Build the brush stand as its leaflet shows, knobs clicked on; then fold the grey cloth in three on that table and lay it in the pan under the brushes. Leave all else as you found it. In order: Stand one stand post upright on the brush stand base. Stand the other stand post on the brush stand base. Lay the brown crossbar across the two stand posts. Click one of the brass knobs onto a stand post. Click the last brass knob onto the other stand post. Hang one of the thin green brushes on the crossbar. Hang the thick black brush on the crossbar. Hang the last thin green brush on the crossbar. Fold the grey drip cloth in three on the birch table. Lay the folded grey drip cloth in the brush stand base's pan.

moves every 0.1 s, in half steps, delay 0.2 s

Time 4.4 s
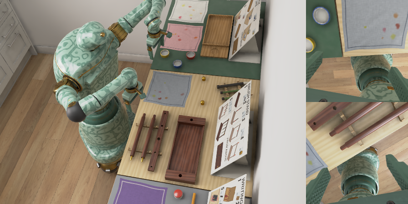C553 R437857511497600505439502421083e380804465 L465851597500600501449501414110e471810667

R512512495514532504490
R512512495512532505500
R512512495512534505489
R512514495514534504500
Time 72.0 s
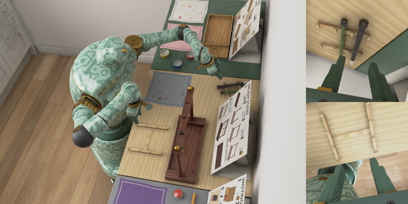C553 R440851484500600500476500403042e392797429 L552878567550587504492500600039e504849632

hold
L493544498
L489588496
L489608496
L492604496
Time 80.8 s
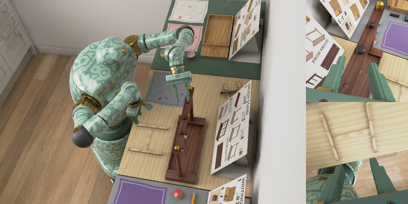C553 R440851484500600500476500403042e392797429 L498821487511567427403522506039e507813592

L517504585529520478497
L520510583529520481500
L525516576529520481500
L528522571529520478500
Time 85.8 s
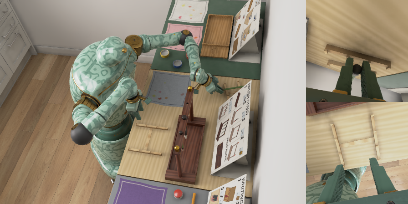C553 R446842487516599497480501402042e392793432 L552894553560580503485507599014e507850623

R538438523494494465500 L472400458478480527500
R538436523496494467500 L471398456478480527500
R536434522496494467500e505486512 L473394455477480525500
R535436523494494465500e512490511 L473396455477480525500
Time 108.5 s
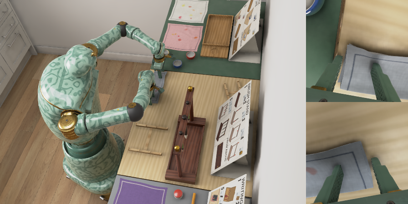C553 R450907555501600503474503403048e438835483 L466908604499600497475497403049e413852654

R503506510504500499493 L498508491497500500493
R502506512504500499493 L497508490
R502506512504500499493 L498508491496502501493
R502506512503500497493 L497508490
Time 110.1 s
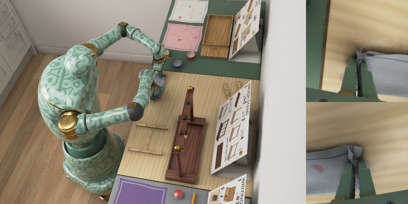C553 R451907559502600509475509404006e438836484 L465908599498600492474492404004e413853654

R509430482486502486500 L508432488506500479500
R509426474480502480497 L513426481508498472504
R506452479484500484500 L510452487506498479500
hold
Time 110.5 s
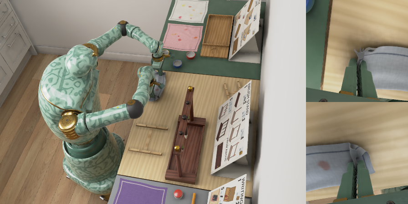C553 R453897556509600501474504403003e437825485 L466899597508600494474497404004e414848654

hold
L498500501
R497498500498502501504
hold
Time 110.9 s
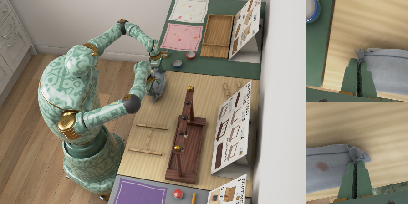C553 R454893555514599497475500403003e436822486 L467895596514599496475500403004e414848654

R500500500500500500500
hold
hold
hold
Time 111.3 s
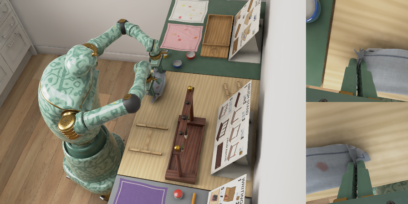C553 R453893555514599496474500403003e436822486 L467895596514599496475500403004e414847654

hold
R505506496500500503490 L507506499501500504490
R513516494501500507500 L515514496504500507500
R522524492502500509500 L522524495504502507500
R525530492502500509500 L525528495504502507500
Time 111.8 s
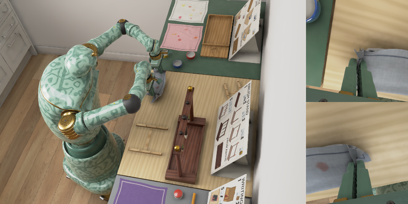C553 R455895555511599497474500403003e437824486 L468896596511599497475500403004e416848653

R520532493 L522530495502500506500
R519532495500500503500 L517530496
R515528496 L514528498
R510526497 L512526498
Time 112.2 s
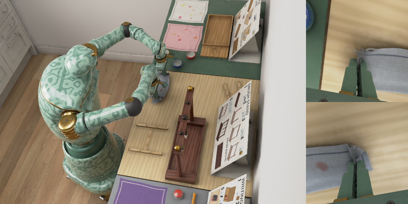C553 R460901553507600498474500403003e438829486 L473903595506600498474500403004e420851649

R507522496 L507520499
R505516496500500500510 L504514499
R502508493500500500509 L503508500
R499504490500500500503
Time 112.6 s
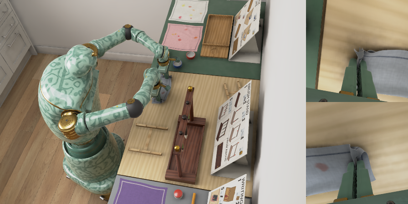C553 R461905553507600498474500403006e438832486 L475907594507600498474500403003e421854647

R494500484
R491498476
R492500472
R492496472
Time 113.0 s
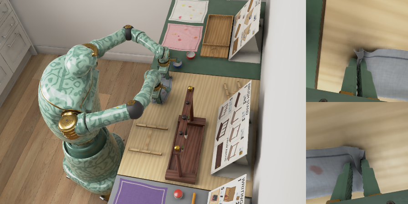C553 R461906550507600498474500403016e438832483 L475908594507600498474500403003e421854647

R493480482
R493462495499500498516
R486454509497500490500
R477454517495500481518
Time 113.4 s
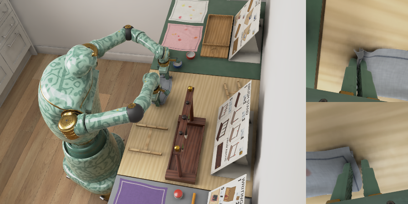C553 R460903546507600498474500403032e439829478 L475908594507600498474500403003e421854647

R471460522493500477500e491466526
R471466522493500477500
R480480514496500485500
hold
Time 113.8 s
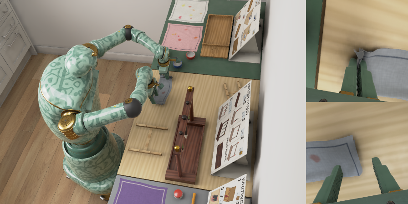C553 R455895549520598495474500403050e437821483 L475908594507600498474500403003e421854647

R497498500
R500498500500500500500
R498498501
R500502500501500502500
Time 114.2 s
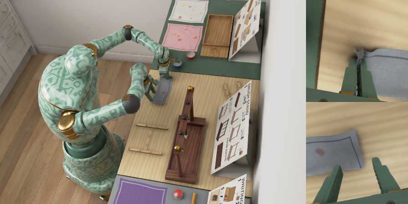C553 R454893550525597493474500403050e436820484 L475908594507600498474500403003e421854647

R507510499504500507500
R516520500507500515500
R521530500511500522500
R523536502512498527500
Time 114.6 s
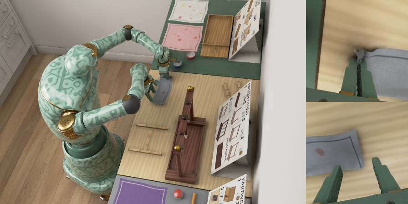C553 R455895550521598495474501403050e437823483 L475908594507600498474500403003e421854647

R521540500512498524500
R517540501510500518500
R508534501
R501528502
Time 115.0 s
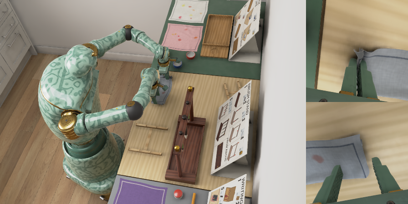C553 R459903551504600503474504403050e439832480 L475908594507600498474500403003e421854647

R498518501500500500500
R499510498
R499508498
hold
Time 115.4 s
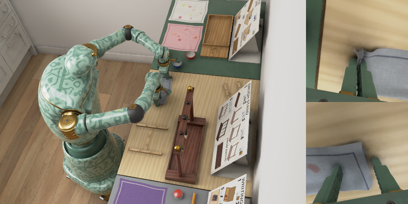C553 R460907551501600504474504404050e439835481 L475908594507600498474500403003e421854647

hold
R500508503502500499492 L500500500500500500504
R501508504
R501508507504500499500
R502508512504500499493
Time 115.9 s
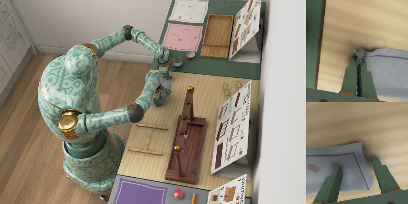C553 R460907551501600503474504404042e439835482 L475908594507600498474500403004e421854647

R503508513506500498500
R502508514506500498493
R503508516509500498500
R501508517509500498493
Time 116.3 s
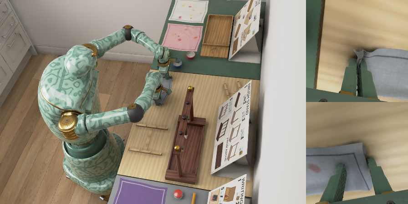C553 R461907552502600505474505404030e439835482 L475908594507600499474500403004e421854647

R501508517
R501508517504500499493
R501510517
R503508516504500499493
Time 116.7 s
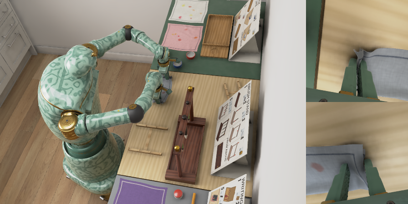C553 R461907554502600507474507404020e439836483 L475908594507600499474500403004e421854647

hold
R501508510503500497494
hold
R498506501502500499497 L500496500
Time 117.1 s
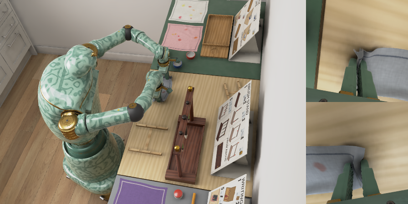C553 R461907555502600508474508404009e438836484 L475908594507600498474500403004e421854647

R500484497499500498500 L502478496499500498500
R502458490493500495497 L505456490499500496500
R507434481486502486500 L507440484498500491500
R509426474479502481500 L509436479497500490500
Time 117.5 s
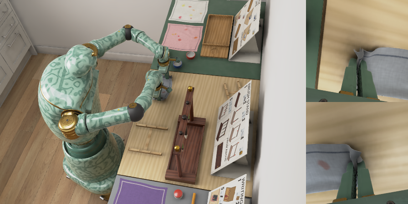C553 R462903555504600507475507404003e438833484 L476903594508600498474500403004e421852647

R507450481484502487500 L507458486498500491500
R504482492493500495504 L503486495
L502500499500500500500
hold
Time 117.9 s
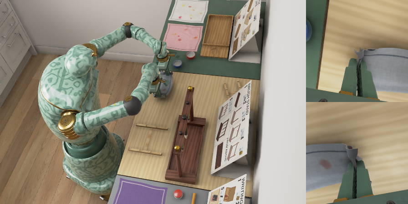C553 R463893552513599496474500403003e437823485 L477895591514599496474500403004e422849647

R497498500
hold
hold
hold
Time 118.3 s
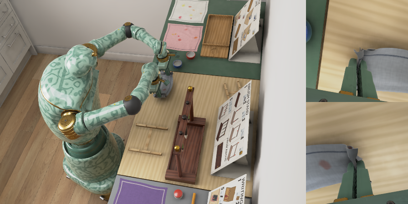C553 R463893552513599496474500403003e437823485 L478895591514599496474500403004e423849647

hold
R498494473499500496500 L495494473499500496500
R498490442497500490500 L494488443498498488500
R496484412497498484500 L490484414497498484500
R496480396495498481500 L488480395495500481500
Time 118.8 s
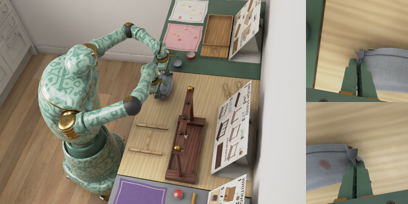C553 R463892544519598496475500403003e437821479 L477893583519598496475500403004e424848645

R495480389495498481500e488468405 L487480388495500478500
R494480387492498481500e481470403 L487480388495498478500
R496482386493500482500 L487480388495498481500
R497482388493500482500 L488480390495500481500
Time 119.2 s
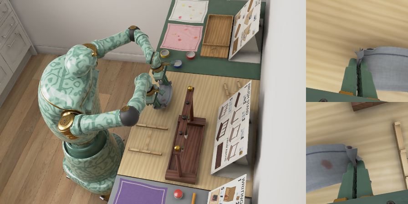C553 R463888520533594493476501403003e435814459 L474889560533594492476500403004e433848634

R496484386494500484500 L490482388496500483500
R496484386494500484500 L491484387496500483500
R498486386496500485500 L492488389496500485500
R498490386495500488500 L495488389497500487500
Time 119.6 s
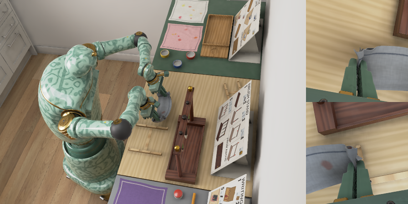C553 R462885500543590490477501403003e426809438 L472886539543590490477501403004e442846616

R498492386497500490500 L497490388497500490500
R498494386497500490500 L497492388497500490500
R502496388495502491500 L502496388497500490500
R510498394495502491500 L512498393498500491500e495510397
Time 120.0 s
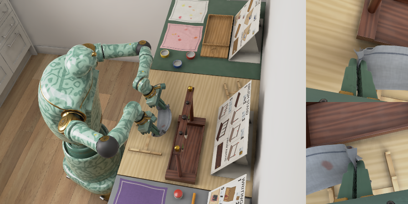C553 R462884475551586489478501403003e412810418 L472885515550586488477500403004e446843594

R535500408496500493500 L536500409498500491500
R557502425498500491500 L560504428497500490500
R577506448497502490500 L578506453495502491500
R584510466497502490500 L586510472495502491500
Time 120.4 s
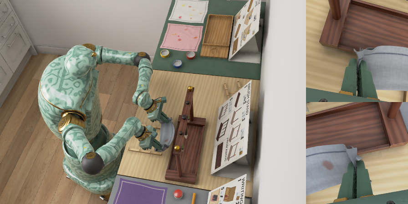C553 R469884456555582488477500403003e399816406 L479885495556582488478501403004e444846574

R578522481496500493500 L579524485
R565536487 L566538489498500494500
R546548490 L549550493499500496500
R532552494500500497500 L534556497
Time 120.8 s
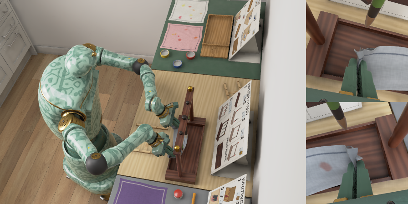C553 R485889450559579485477499403003e406819409 L495889490559580486477500403004e442849567

R521548498 L524550501
R516538500 L517540501
R508520501 L510522502
R501506502
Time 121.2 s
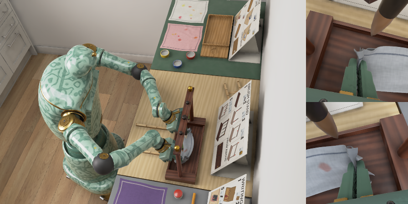C553 R491899449560579486477500403003e410825411 L500900489560579486477500403004e440854564

L500500503
hold
hold
hold
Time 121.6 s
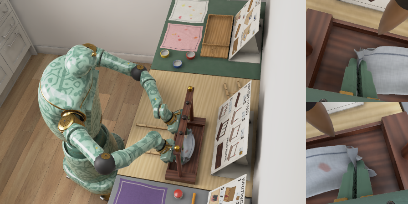C553 R491900449560579486477500403003e411825411 L501901489560579486477500403004e440855563

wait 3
R502506496500500500490 L505506496500500500490
R505512490 L506514492
R507516486 L505516488
R507514486 L505514490502500499510
